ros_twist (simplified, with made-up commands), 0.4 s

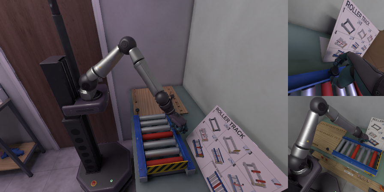R 593 -270 107, -1 1 -100, 79 -61 -1, 37, tips 15 21 124, 24 73 125, 6 73 125, -10 40 65, -21 39 59. Base. Camera 325 -833 745, 9 83 -55, 99 -13 -3

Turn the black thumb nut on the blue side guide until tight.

twist: {linear: {x: 0.006, y: 0.001, z: 0.004}, angular: {x: 0.01, y: -0.01, z: 1.60}}
gripper: {position: 0.037}
thumb: {thumb_x: 0.000, thumb_y: 0.000, thumb_z: 0.000}
index: {index_x: 0.000, index_y: 0.000, index_z: 0.000}
middle: {middle_x: 0.000, middle_y: 0.000, middle_z: 0.000}
ring: {ring_x: 0.000, ring_y: 0.000, ring_z: 0.000}
little: {little_x: 0.000, little_y: 0.000, little_z: 0.000}
cmd_vel: {linear: {x: 0.000, y: 0.000}, angular: {z: 0.000}}
